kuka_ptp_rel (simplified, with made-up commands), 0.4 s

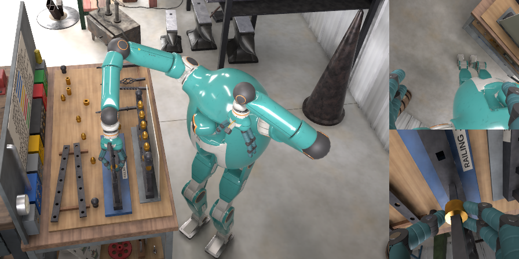R joints -55 146 59 100 -62 45 98, 500 -210 987, 25 23 -94, -56 82 6, 19, tips 0 -17 144, 12 19 146, -12 18 145. L joints 132 80 -65 112 -42 113 -15, 276 208 1275, 0 0 -100, 0 -100 0, 126, tips 0 75 145, 12 -74 147, -12 -74 147. Torso joints 473. Base. Camera 1212 689 2446, -55 -39 -73, -63 78 6

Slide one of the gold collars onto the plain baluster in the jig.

R: PTP_REL {A1 0.11, A2 -0.05, A3 -0.08, A4 0.14, A5 -0.05, A6 -0.04, A7 0.09}
R: GRIP(27.6)
R: SET_thumb({thumb_x 0.0, thumb_y -35.5, thumb_z 17.3})
R: SET_index({index_x 0.0, index_y 35.0, index_z 15.6})
R: SET_middle({middle_x 0.0, middle_y 32.1, middle_z 13.8})
L: PTP_REL {A1 0.05, A2 0.05, A3 0.03, A4 0.08, A5 0.07, A6 -0.01, A7 0.06}
